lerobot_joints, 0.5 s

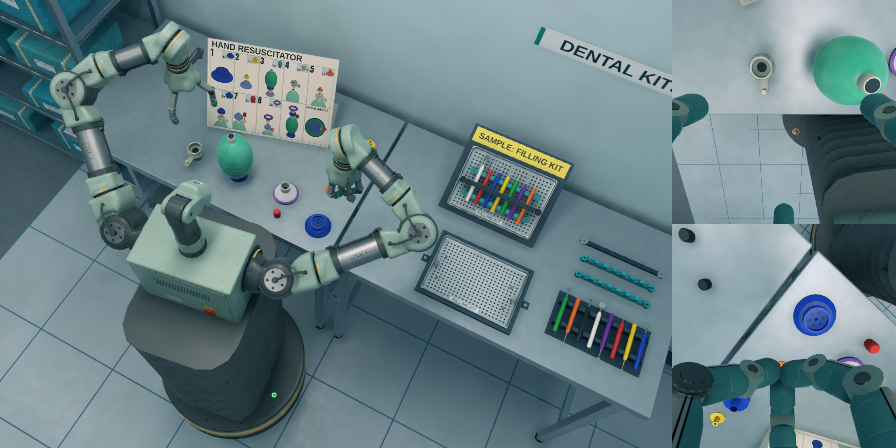R joints 120 58 -84 120 -112 139 105, 353 -282 234, 0 0 -100, 0 100 0, 0, tips 0 -11 141, 6 2 140, -6 2 140. L joints 134 37 -101 93 -102 131 -60, 434 202 320, 0 0 -100, 36 -93 0, 119, tips 0 68 147, 58 -34 147, -58 -34 147. Torso joints 284. Base. Camera -482 -488 1673, 45 12 -89, 32 -95 4
{"right_j1.pos": 119.6, "right_j2.pos": 58.4, "right_j3.pos": -83.5, "right_j4.pos": 120.3, "right_j5.pos": -112.3, "right_j6.pos": 138.7, "right_j7.pos": 104.8, "right_grip.pos": 0, "right_thumb_x.pos": 0.0, "right_thumb_y.pos": -11.2, "right_thumb_z.pos": 141.3, "right_index_x.pos": 5.9, "right_index_y.pos": 2.1, "right_index_z.pos": 139.9, "right_middle_x.pos": -5.9, "right_middle_y.pos": 2.1, "right_middle_z.pos": 139.9, "left_j1.pos": 134.4, "left_j2.pos": 36.9, "left_j3.pos": -100.9, "left_j4.pos": 92.8, "left_j5.pos": -101.7, "left_j6.pos": 131.4, "left_j7.pos": -59.6, "left_grip.pos": 84, "left_thumb_x.pos": 0.0, "left_thumb_y.pos": 67.8, "left_thumb_z.pos": 146.6, "left_index_x.pos": 58.3, "left_index_y.pos": -33.7, "left_index_z.pos": 146.9, "left_middle_x.pos": -58.4, "left_middle_y.pos": -33.8, "left_middle_z.pos": 146.8, "t1.pos": 284.5, "forward.pos": 0.0, "left.pos": 0.0, "turn_left.pos": 0.0}

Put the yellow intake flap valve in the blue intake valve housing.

{"right_j1.pos": 119.7, "right_j2.pos": 58.5, "right_j3.pos": -83.5, "right_j4.pos": 120.3, "right_j5.pos": -112.3, "right_j6.pos": 138.8, "right_j7.pos": 104.8, "right_grip.pos": 20, "right_thumb_x.pos": 0.0, "right_thumb_y.pos": -22.4, "right_thumb_z.pos": 146.2, "right_index_x.pos": 19.0, "right_index_y.pos": 10.8, "right_index_z.pos": 146.3, "right_middle_x.pos": -19.0, "right_middle_y.pos": 10.7, "right_middle_z.pos": 146.3, "left_j1.pos": 134.4, "left_j2.pos": 36.9, "left_j3.pos": -100.9, "left_j4.pos": 92.8, "left_j5.pos": -101.7, "left_j6.pos": 131.4, "left_j7.pos": -59.6, "left_grip.pos": 84, "left_thumb_x.pos": 0.0, "left_thumb_y.pos": 68.4, "left_thumb_z.pos": 146.9, "left_index_x.pos": 59.0, "left_index_y.pos": -34.2, "left_index_z.pos": 146.5, "left_middle_x.pos": -58.6, "left_middle_y.pos": -34.1, "left_middle_z.pos": 146.5, "t1.pos": 284.5, "forward.pos": 0.0, "left.pos": 0.0, "turn_left.pos": 0.0}
